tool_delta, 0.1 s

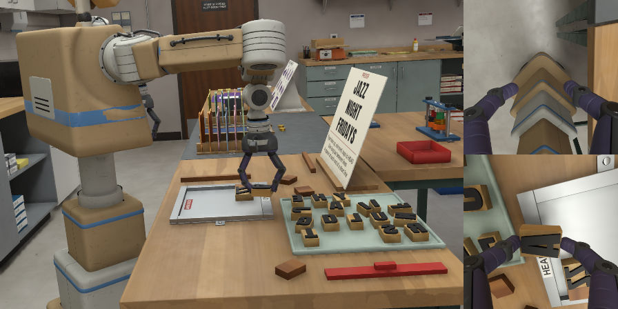R 56 397 1210, 1 100 0, -96 1 28, 45, tips 0 -32 146, 0 30 146. L -340 350 1742, 0 100 1, 99 0 -14, 56, tips 0 37 146, 0 -36 147. Base. Camera 467, -1 25 97, 100 6 0

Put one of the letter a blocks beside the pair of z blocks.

R471541506499500479485t500512497i500483496 L500500500500500500501t500500500i500500500 B500500500
